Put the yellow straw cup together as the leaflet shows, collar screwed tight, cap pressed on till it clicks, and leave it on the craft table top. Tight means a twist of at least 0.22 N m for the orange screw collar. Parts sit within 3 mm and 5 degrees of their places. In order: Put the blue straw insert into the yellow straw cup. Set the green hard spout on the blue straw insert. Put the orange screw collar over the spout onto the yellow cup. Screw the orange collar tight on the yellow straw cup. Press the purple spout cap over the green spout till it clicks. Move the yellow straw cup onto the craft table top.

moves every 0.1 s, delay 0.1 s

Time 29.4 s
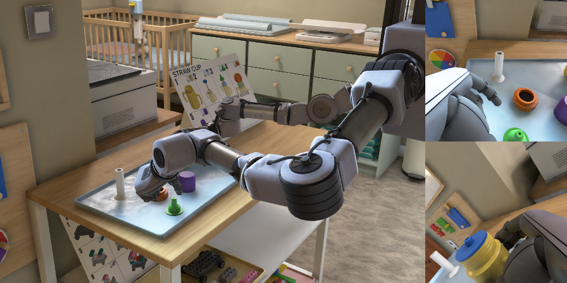C522 R471643582463528411408500538054t515513624i524581625m505581625r486580622l466577610e584609586 L468638505530582549593487466040t515491624i524416626m505457574r489460566l473462560e538588417

hold
L502506504t500497500i500503500
L504513507t500494500i499507500
L506518511t500491500i499510500
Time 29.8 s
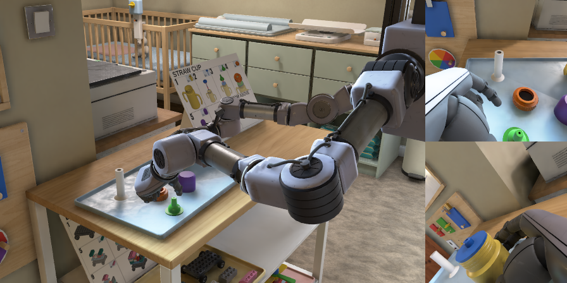C522 R471643581463528411408500538054t515513624i524581625m505581625r486580622l466577610e584609586 L468639505530582549593487466038t515490624i524418626m505457574r489460566l473462560e538590417

L507519511t500490500i499511500
L506517510499500500500t500491500i500505500
L505514508t500493500i500505500
L504510507t500501500i500504499
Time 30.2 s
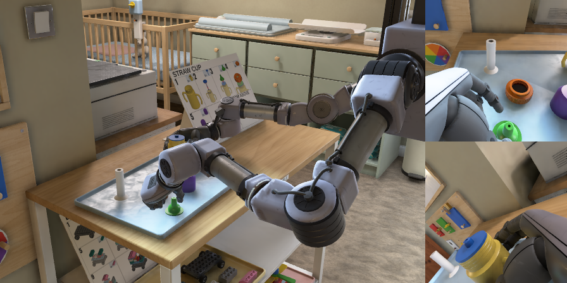C522 R471643582463528411408500538054t515513624i524581625m505581625r486580622l466577610e584609586 L471646510530582549593486466021t515479624i523428626m505457574r489460566l473462560e542605423

L503508505t500497499i499510498m500500498r500500498l500500498
L502505503t500499500i500501500m500500501r500499500l500500501
Rt501509499i500498500 Lt500499500i500499500m500500501l500500501
Lt500495500i500502500m500500499r500500499l500500499
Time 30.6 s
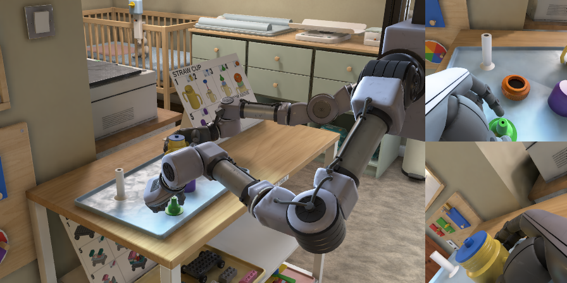C522 R471643582463528411408500538054t515513624i524581625m505581625r486580622l466577610e584609586 L472649511530582549593486466016t515477624i522435625m505457573r489460565l473462559e544612427

Lt500499500i500499500m500499500r500501500l500500499
Lt500497500i500502500
Li500500501m500500501r500500501l500500501
L500499499t500496501i500503501
Lt500496500i500504500
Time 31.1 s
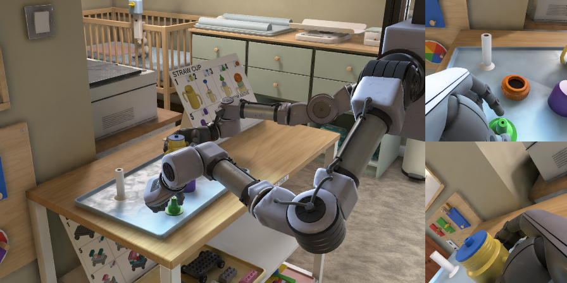C522 R471643582463528411408500538053t515513624i524581625m505581625r486580622l466577610e584609586 L472649511530582548593486466013t515474624i522435625m505456574r489460566l473463559e544612427

Lt500496500i500506500
Lt500495500i500505500
Li500505500
Lt500496500i500506500
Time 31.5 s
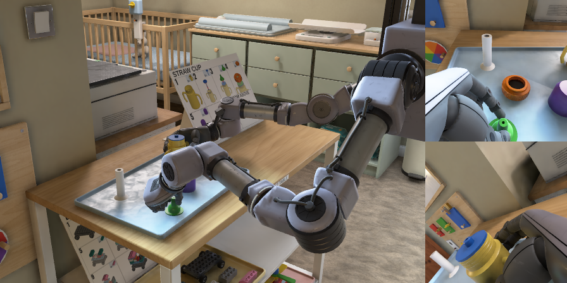C522 R471643582463528411408500538053t515513624i524581625m505581625r486580622l466577610e584609586 L472649511530582548593486466005t515469624i522440626m505456574r489460566l473462559e544611426

Lt500499500i500503500
Lt500495498i499505498m500500499r500500499l500500499
L500499501t501494498m500500497r500500497l500500498
L500490506t501492498i500506498l500500497
